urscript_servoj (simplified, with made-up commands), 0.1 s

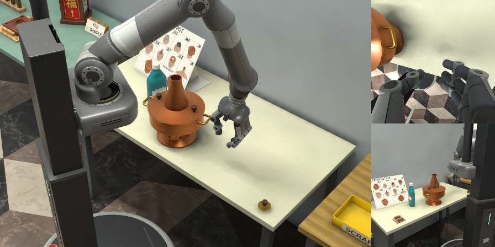R joints 27 46 16 115 -19 32 43, 496 -68 182, -9 14 -99, 55 -82 -17, 40, tips 0 -33 176, 30 31 178, 0 31 178, -30 30 178. Torso joints 851. Base. Camera -274 -1460 1546, 31 71 -64, 92 -40 0
servoj([0.4729, 0.8028, 0.2832, 2.0090, -0.3361, 0.5603, 0.7541])
rq_move(188)
set_thumb([0.000, -0.033, 0.176])
set_index([0.030, 0.031, 0.178])
set_middle([0.000, 0.031, 0.178])
set_ring([-0.030, 0.030, 0.178])
set_torso([0.851])
set_base([0.000, 0.000, 0.0000])

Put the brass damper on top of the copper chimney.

servoj([0.4869, 0.8266, 0.2231, 1.9793, -0.3791, 0.5022, 0.7749])
rq_move(199)
set_thumb([0.000, -0.029, 0.176])
set_index([0.030, 0.027, 0.178])
set_middle([0.000, 0.027, 0.178])
set_ring([-0.030, 0.026, 0.178])
